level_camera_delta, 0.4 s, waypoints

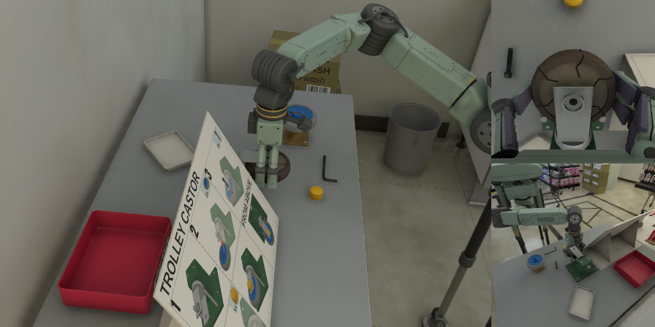R 74 762 923, 1 100 0, -11 0 -99, 99. Base. Camera 1653, 2 63 78, 100 -3 0

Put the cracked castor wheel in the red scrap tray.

R578491496499498500490 B500500500
